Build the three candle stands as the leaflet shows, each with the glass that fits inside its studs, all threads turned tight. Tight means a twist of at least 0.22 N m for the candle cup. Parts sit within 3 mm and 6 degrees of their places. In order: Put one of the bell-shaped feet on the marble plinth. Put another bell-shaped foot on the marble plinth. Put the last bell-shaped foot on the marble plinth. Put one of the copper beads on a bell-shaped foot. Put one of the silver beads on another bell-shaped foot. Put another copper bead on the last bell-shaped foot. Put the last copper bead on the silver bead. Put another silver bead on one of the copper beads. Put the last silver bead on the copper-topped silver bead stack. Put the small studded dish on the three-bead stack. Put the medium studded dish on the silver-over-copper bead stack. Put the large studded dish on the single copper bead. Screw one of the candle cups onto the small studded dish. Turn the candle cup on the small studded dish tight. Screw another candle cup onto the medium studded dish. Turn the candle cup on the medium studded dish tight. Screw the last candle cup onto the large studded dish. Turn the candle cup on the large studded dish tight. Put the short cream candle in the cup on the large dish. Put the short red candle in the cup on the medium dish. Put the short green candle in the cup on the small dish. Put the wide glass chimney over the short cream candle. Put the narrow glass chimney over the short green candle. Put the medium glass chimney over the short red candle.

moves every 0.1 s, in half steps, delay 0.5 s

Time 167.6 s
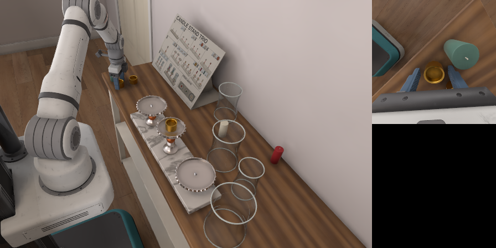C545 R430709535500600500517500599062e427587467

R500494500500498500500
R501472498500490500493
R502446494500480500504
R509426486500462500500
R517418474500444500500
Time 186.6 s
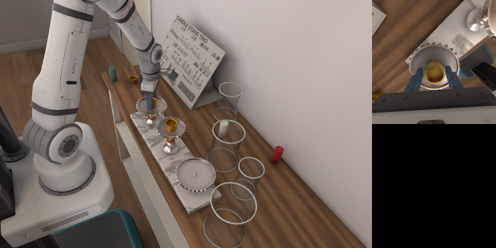C545 R477680467500600499496499400051e447548419

hold
hold
R500500500500500500500
hold
R500500500500500500485
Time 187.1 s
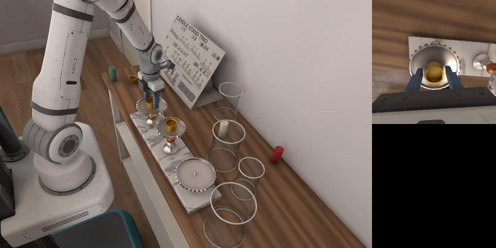C545 R477680467500600500565500424051e447548419

hold
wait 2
R500498500500506500500
R500498500500542500493
R500498500500580500500
R500498500500600500504
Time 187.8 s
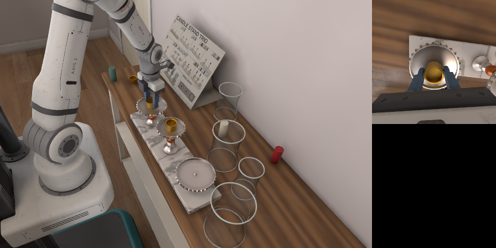C545 R477680467500600500567500426042e447548419

R500498500500608500500
R500498500500612500500
R500498500500612500500
R499498502500612500500
R499498502500612500500
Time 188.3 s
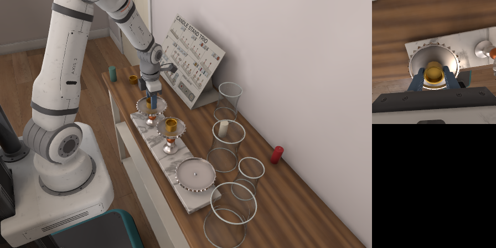C545 R477680467500600500533500405042e447548419

R499498502500612500500
R499498502500612500500
R499498502500612500500
R501498503500612500500
R501498503500612500500
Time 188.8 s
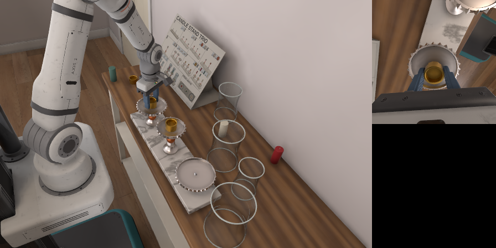C545 R477680467500600500435500424042e447547419

R501498503500612500500
R501498503500612500500
R501498503500612500500
R501498503500612500500
R501498503500612500500
